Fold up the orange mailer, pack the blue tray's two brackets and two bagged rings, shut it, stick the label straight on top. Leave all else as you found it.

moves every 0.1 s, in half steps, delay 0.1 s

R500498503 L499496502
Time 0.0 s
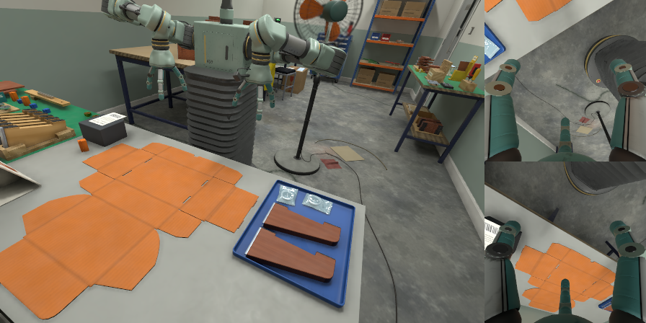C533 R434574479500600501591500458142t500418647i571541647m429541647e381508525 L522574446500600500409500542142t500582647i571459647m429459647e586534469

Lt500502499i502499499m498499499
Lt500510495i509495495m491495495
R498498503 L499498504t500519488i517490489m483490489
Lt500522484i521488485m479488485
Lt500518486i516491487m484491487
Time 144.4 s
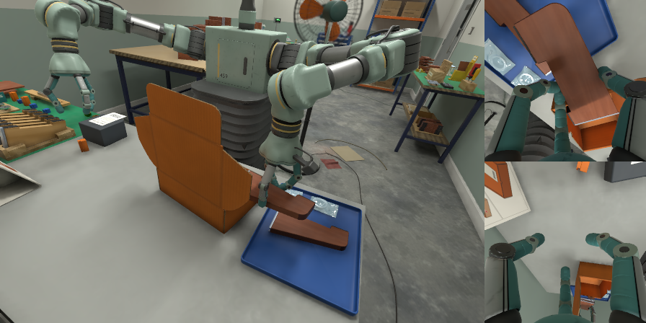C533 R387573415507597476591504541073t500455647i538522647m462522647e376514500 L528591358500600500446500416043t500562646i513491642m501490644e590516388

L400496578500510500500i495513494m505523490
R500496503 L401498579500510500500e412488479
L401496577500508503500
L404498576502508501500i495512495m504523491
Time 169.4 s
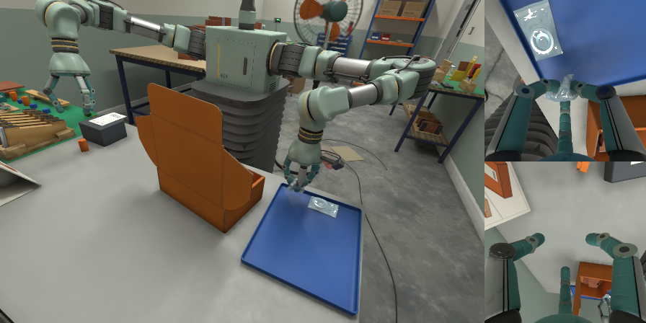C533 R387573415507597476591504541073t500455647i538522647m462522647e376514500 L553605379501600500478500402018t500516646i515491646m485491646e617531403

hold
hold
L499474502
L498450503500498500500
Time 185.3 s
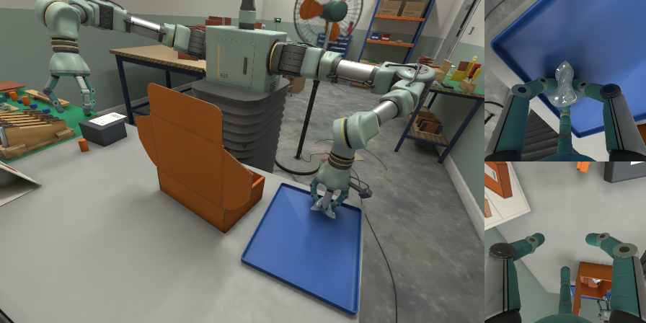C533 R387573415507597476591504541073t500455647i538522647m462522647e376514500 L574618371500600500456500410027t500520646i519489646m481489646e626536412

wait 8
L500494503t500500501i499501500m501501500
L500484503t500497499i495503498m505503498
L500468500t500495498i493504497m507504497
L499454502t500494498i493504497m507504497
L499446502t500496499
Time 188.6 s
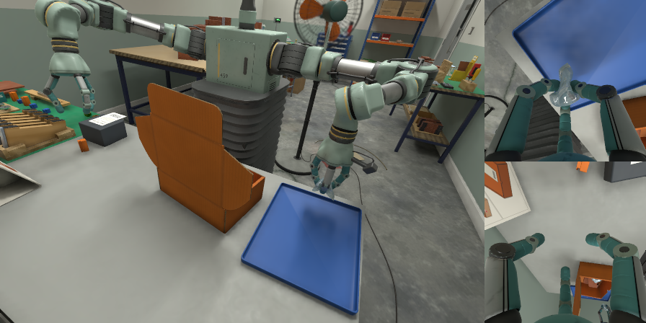C533 R388573415507597476591504541073t500455647i538522647m462522647e376514500 L567598372500600501460501409017t500516646i515492646m485492646e626534412

L391456511500486500500
L381476511500484500500
L376490512500484500500
L373496512500484500500
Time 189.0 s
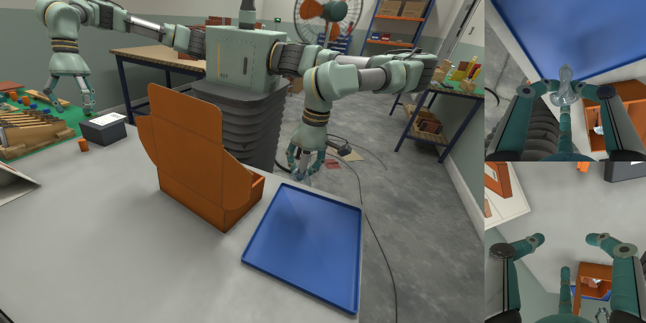C533 R387573415507597476591504541073t500455647i538522647m462522647e376514500 L548591373501600500468501405017t500516646i515492646m485492646e615527401

L373498512499486502500
L373498512499486502500
L373498512499486502500
L373498512499484502500
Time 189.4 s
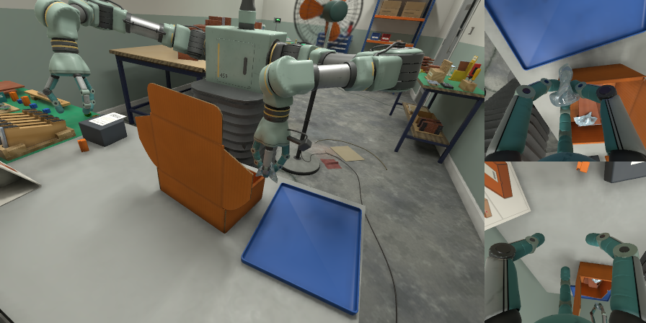C533 R387573415507597476591504541073t500455647i538522647m462522647e376514500 L525591375501600500477500403017t500516646i515492646m485492646e596524389

L377500513499484502500
L391508511499486502500
L414524510500490500500
L447544506
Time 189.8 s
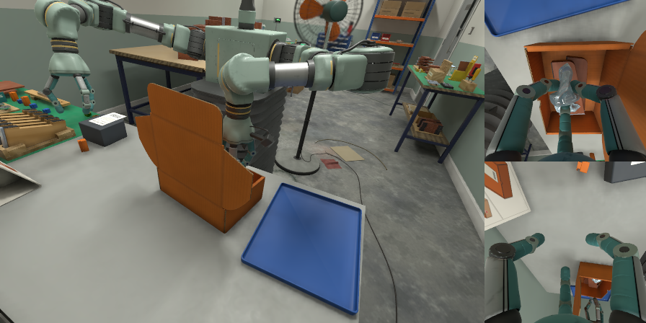C533 R387573415507597476591504541073t500455647i538522647m462522647e376514500 L504592376500600500486500401017t500516646i515492646m485492646e576524382

L475560504e467534491
L494570501e482538494
L500564500
L502550501
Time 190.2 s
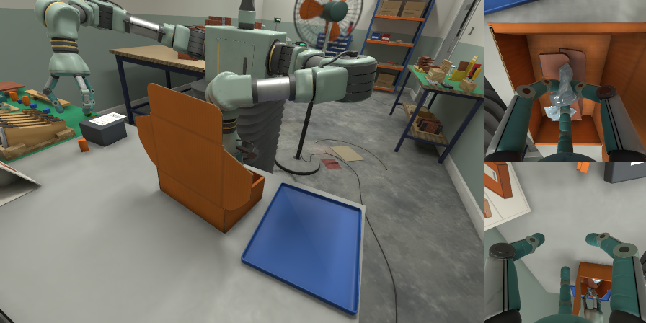C533 R387573415507597476591504541073t500455647i538522647m462522647e376514500 L499603377501600500487500401017t500516646i515492646m485492646e568529380

L502532501
hold
hold
hold
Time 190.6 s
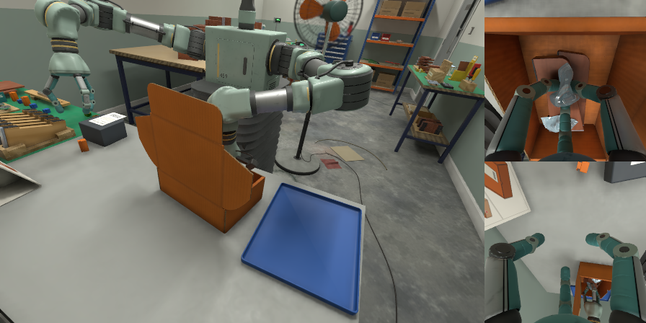C533 R387573415507597476591504541073t500455647i538522647m462522647e376514500 L499609377501600500487500401017t500516646i515492646m485492646e567534380

hold
hold
hold
L502498501
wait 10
Lt500501501i501499501m499499501
Lt500507501i506496501m494497501
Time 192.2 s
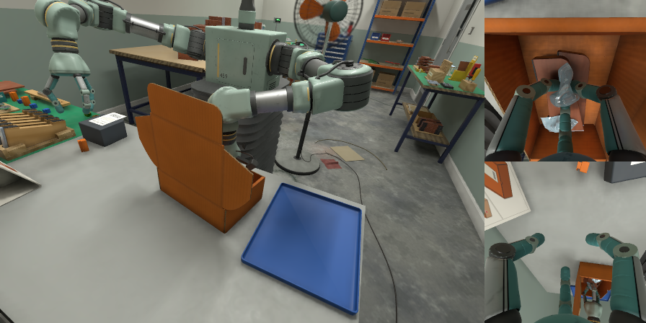C533 R387573415507597476591504541073t500455647i538522647m462522647e376514500 L499609377500600500487500401017t500516646i515492646m485492646e567534380

Lt500513501i510494501m490494501
Lt500513500i511494500m489494500
hold
hold
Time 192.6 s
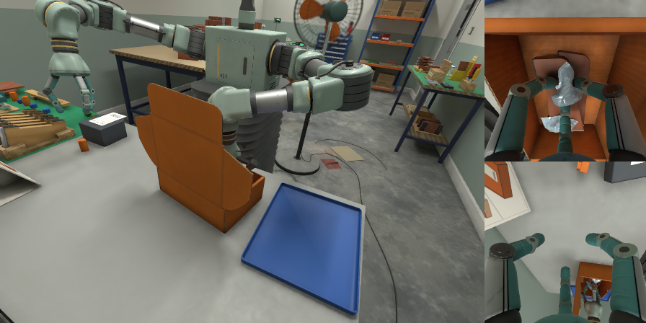C533 R387573415507597476591504541073t500455647i538522647m462522647e376514500 L499609377500600500487500401038t500528647i523487647m477487647e567534380

hold
hold
L503492502t500501500i501499500m499499500
L503480502
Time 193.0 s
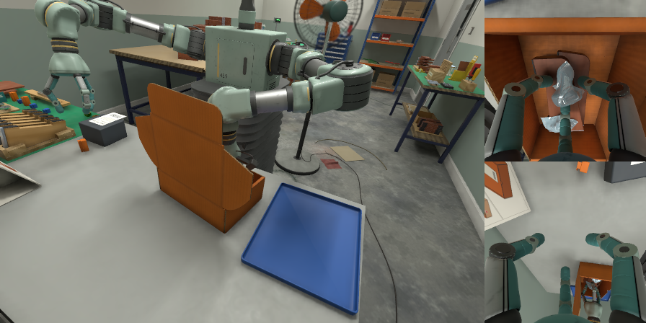C533 R387573415507597476591504541073t500455647i538522647m462522647e376514500 L499609377500600500487500401046t500531647i527485647m473485647e567534380

L502456501t500504500i504498500m497498500
L503432500t500504500i503498500m497498500
L513416492500498503500t500504500i504498500m496498500
L532418479502498504500
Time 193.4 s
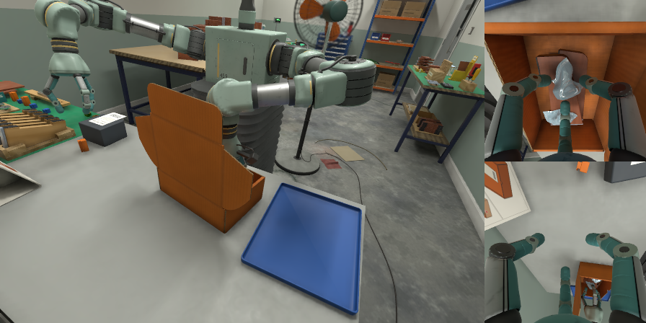C533 R387573415507597476591504541073t500455647i538522647m462522647e376514500 L499603377500600500487500401053t500534647i530483647m470483647e568530380

L557430462504500505500i501499500
L581444445507500507500t500501500
L597454434507500510500
L606460428507500510500m501500500
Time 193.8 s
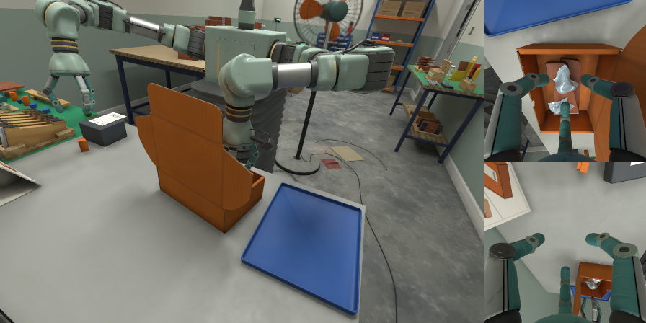C533 R387573415507597476591504541073t500455647i538522647m462522647e376514500 L507590371497600502488502401058t500537647i532482647m468482647e578524383

L606462428506500509500
L604462427507500507500t500499500
L603462428505500506500t500501500i501499500m498499500
L602464426m498499500
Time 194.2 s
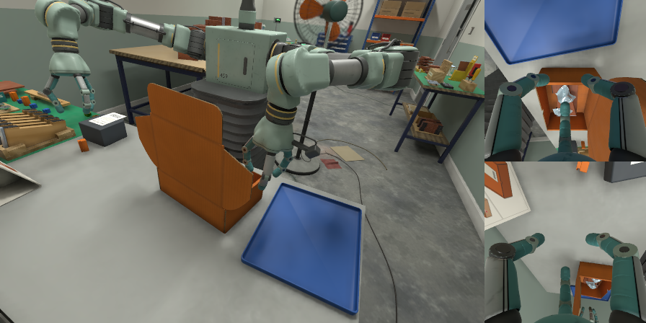C533 R388573415507597476591504541073t500455647i538522647m462522647e376514500 L525583358491599507488505401057t500537647i532482647m469482647e593523388

L593468436t500504500i503498500m497498500
L574472455498498499500t500503500
L541476490496494495500t500504500i504498500m496498500
L505480531493488490500
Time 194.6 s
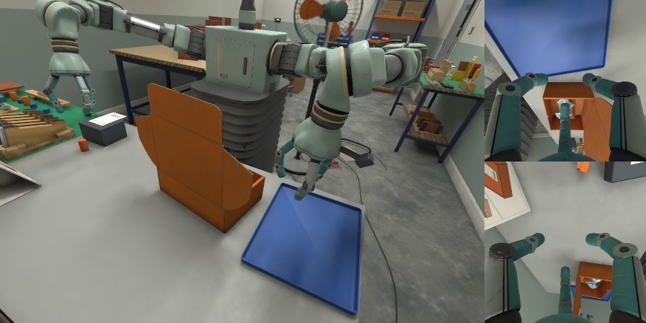C533 R388573415507597476591504541073t500455647i538522647m462522647e376514500 L542578346489599508488507401063t500540647i534480647m466480647e599522391

L471486565490486486500t500504500i504498500m496498500
L449488589490484486500e491484499
L444492588492484487500
L454492571494488491500t500501500
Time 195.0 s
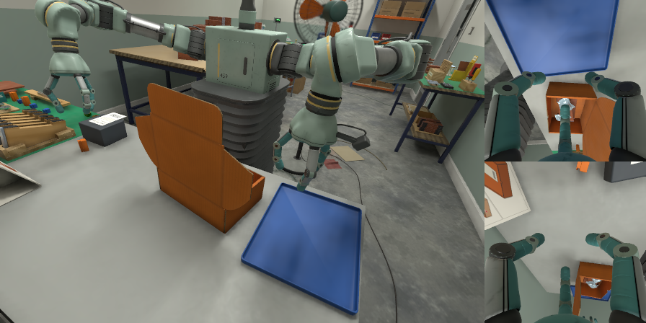C533 R388573415507597476591504541073t500455647i538522647m462522647e376514500 L540576354495600503496503400072t500544647i538478647m462478647e601520393

L473496545497492493500
L488496521
hold
hold
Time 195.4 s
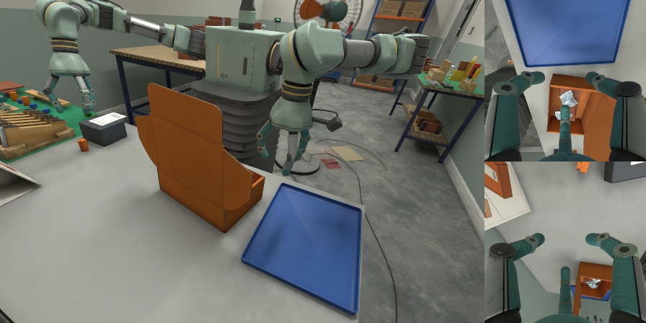C533 R387573415507597476591504541073t500455647i538522647m462522647e376514500 L534575363500600500502500400073t500545647i538478647m462478647e599518392

B500501500
L500498503 B499508497
B497520491
B494535485
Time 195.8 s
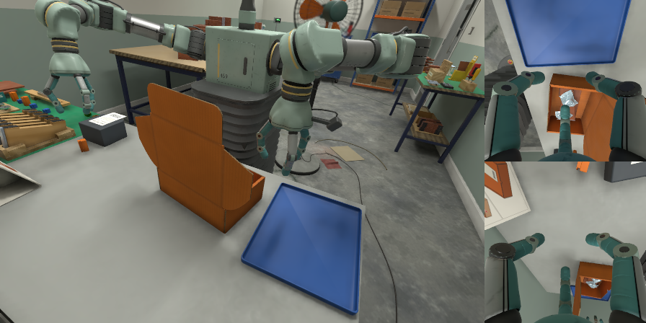C533 R388573415507597476591504541073t500455647i538522647m462522647e377514500 L534575363501600500502500400073t500545647i538478647m462478647e599518391

B492547480
B491556477
B490560474
B490560474
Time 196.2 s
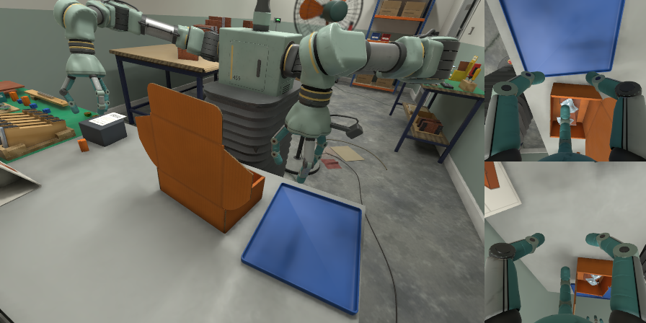C533 R400572415505597475593504536073t500455647i538522647m462522647e394514501 L544575356500600500496500400073t500545647i538478647m462478647e610518381

B491556476
B493548480
B494537484
B496523490
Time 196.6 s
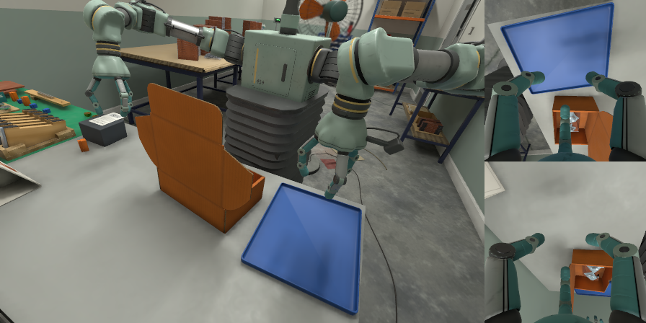C533 R417572414503597475596504529073t500455647i538522647m462522647e416514500 L556575345500600500489500401073t500545647i538478647m462478647e623518365

hold
hold
hold
hold
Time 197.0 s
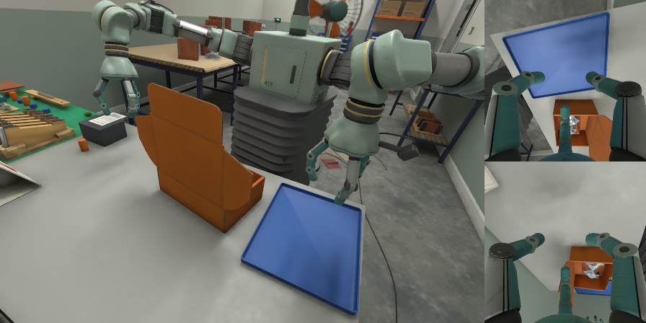C533 R421573414503597475596504527073t500455647i538522647m462522647e421515500 L558575342500600500488500401073t500545647i538478647m462478647e625518361

hold
hold
hold
hold
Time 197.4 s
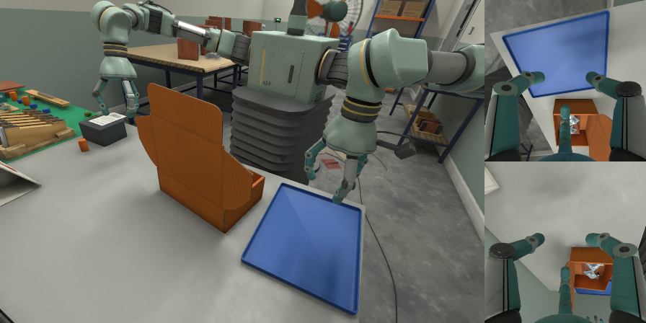C533 R420573414503597475596504527073t500455647i538522647m462522647e421514500 L558575343500600500488500401073t500545647i538478647m462478647e626518362

L498496503
hold
hold
hold
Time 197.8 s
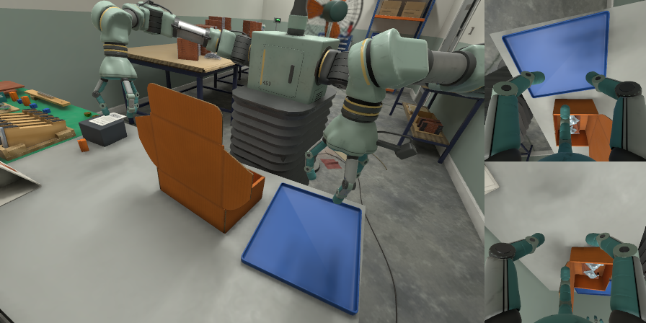C533 R420573414503597475596504527073t500455647i538522647m462522647e421514500 L558575343500600500488500401073t500545647i538478647m462478647e626518361

hold
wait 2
R504498501 L489496495499498504500
R508498496 L473494486499496509500
R517496490 L446492469499494519500
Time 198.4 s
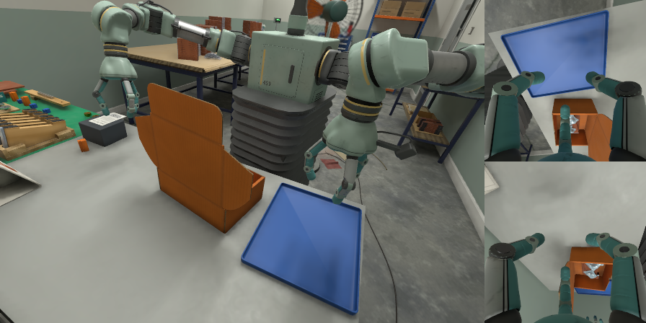C533 R421573414503597475596504527073t500455647i538522647m462522647e421514500 L557575342499600500488500401073t500545647i539478647m462478647e626518361

R523496485500498500500 L424492458497490525500
R531496478 L407490451496488529500
R536498474497498500500 L401490459497488528500
R549498466 L402490479498492523500
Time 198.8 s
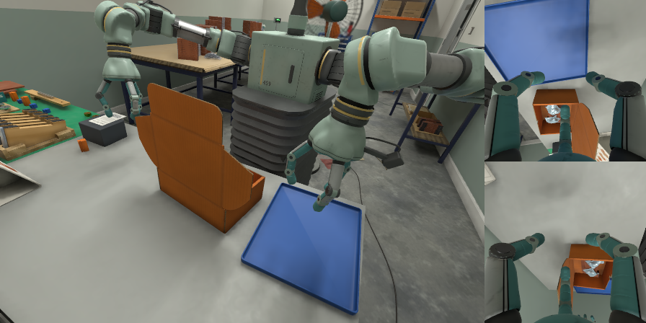C533 R425573411503597475596504528073t500455647i538522647m462522647e422514497 L543574334485599498494497400073t500545647i539478647m462478647e620520359

R559498459 L406492504499494519500
R569496451 L412494530
R574496447 L419496548
R574496447 L425496557499498502500
